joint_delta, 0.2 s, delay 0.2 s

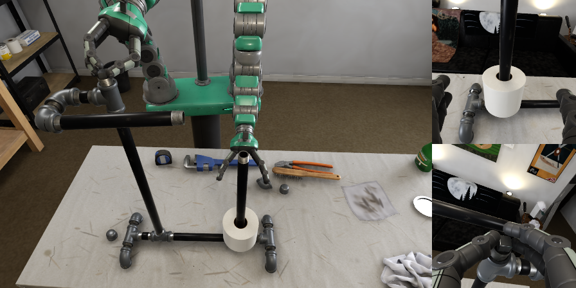R joints 81 7 -30 -10 37 27 113, 781 -154 672, 91 -24 -35, -9 -92 39, 7, tips 0 -13 145, 12 7 144, -12 14 147. L joints -7 7 0 37 -1 -18 89, 696 126 223, 92 -13 -38, -14 -99 0, 126, tips 0 75 146, 12 -74 147, -12 -74 147. Camera 1261 41 925, -72 1 -70, 4 100 -4

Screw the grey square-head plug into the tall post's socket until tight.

R392467508554458498522493t500510496i500497499m500489496 L500500500500499500500500t500500500i500501500m500500500
